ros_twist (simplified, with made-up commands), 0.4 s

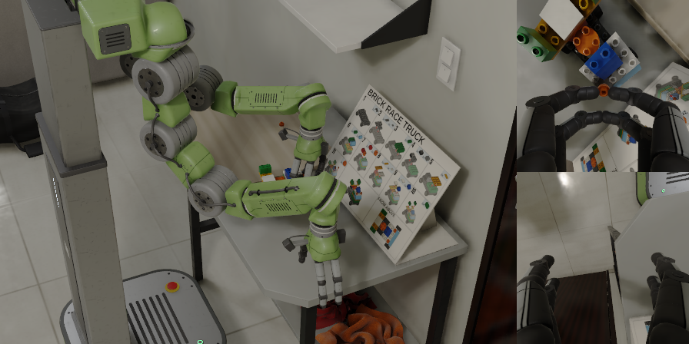R 312 -530 101, 0 0 -100, 14 99 0, 126, tips 18 -74 147, 18 74 147, -18 74 147, -18 -74 147. L 459 -183 94, 0 1 -100, 81 59 0, 10, tips 18 13 131, 18 -12 130, -18 -6 131, -18 6 131. Base. Camera -367 -1699 1439, 32 72 -61, 91 -41 0

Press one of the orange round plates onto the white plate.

right_twist: {linear: {x: 0.000, y: 0.000, z: 0.000}, angular: {x: 0.00, y: 0.00, z: 0.00}}
right_gripper: {position: 0.126}
right_thumb: {thumb_x: 0.000, thumb_y: 0.000, thumb_z: 0.000}
right_index: {index_x: 0.000, index_y: 0.000, index_z: 0.000}
right_middle: {middle_x: 0.000, middle_y: 0.000, middle_z: 0.000}
right_ring: {ring_x: 0.000, ring_y: 0.000, ring_z: 0.000}
left_twist: {linear: {x: 0.000, y: 0.001, z: -0.011}, angular: {x: 0.00, y: 0.00, z: 0.00}}
left_gripper: {position: 0.000}
left_thumb: {thumb_x: 0.000, thumb_y: 0.000, thumb_z: 0.000}
left_index: {index_x: 0.000, index_y: 0.000, index_z: 0.000}
left_middle: {middle_x: 0.000, middle_y: 0.000, middle_z: 0.000}
left_ring: {ring_x: 0.000, ring_y: 0.000, ring_z: 0.000}
cmd_vel: {linear: {x: 0.000, y: 0.000}, angular: {z: 0.000}}
